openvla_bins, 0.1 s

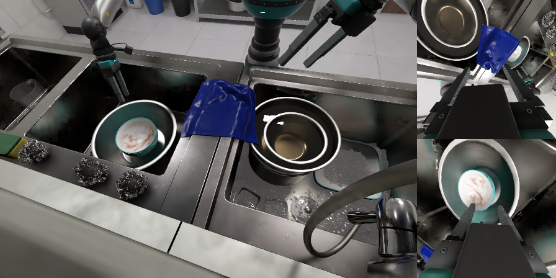R -330 -169 744, 15 79 59, -7 -59 80, 53. L 201 -177 432, -40 42 82, -86 14 -49, 80. Camera 727, -9 -51 -85

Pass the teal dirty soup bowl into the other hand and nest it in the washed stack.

128 128 127 128 128 128 254 128 128 128 128 128 128 254
